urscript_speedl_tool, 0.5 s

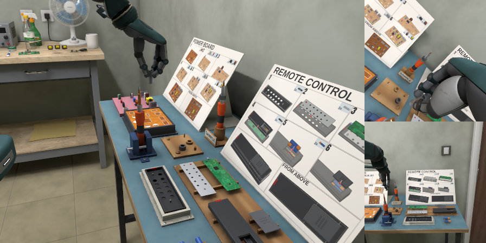R -79 184 747, 1 100 1, 94 -1 33, 2, tips 15 37 125, 25 54 126, 7 54 126. Base. Camera 431, 1 40 92, 100 -2 0

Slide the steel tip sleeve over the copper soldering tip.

speedl(in_tool([0.012, -0.051, 0.003, 0.00, 0.00, -0.02]), a=5)
rq_move(255)
set_thumb([0.003, 0.001, 0.001])
set_index([0.000, 0.000, 0.000])
set_middle([0.000, 0.000, 0.000])
set_base([0.000, 0.000, 0.000])
